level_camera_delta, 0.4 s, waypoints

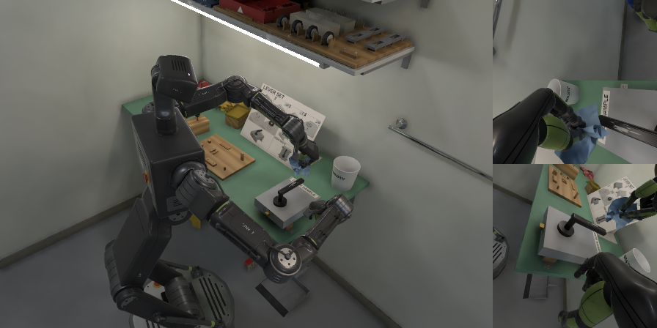R 293 1026 928, 1 100 0, -25 0 97, 40, tips 15 9 125, 15 85 125, 6 44 74, -10 40 66, -21 39 59. L 266 930 1161, -16 93 34, -99 -17 0, 0, tips 15 -37 125, 24 -48 125, 5 -46 125, -10 -43 56, -22 -42 51. Base. Camera 1147, 2 63 78, 100 -4 0

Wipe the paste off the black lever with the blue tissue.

R501500500500500500501t500500500i500500500m500500500r500500500l500500500 L501489500500500500500t501483494i497506497m500507496r500501501l500500500 B500500500
